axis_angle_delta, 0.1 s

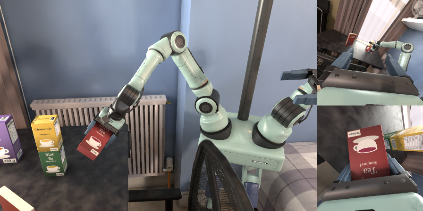R 303 -558 970, 21 -55 -81, 9 -81 57, 83. L 261 88 1253, 29 -96 -7, -90 -29 33, 94. Camera 1016 -91 1530, -85 -26 -45, -29 96 1

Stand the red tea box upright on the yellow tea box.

right position: 0.1 -0.6 2.2; rotation: -0.38 0.61 0.70 13.7; gripper: 8.1
left position: 0.0 0.0 0.0
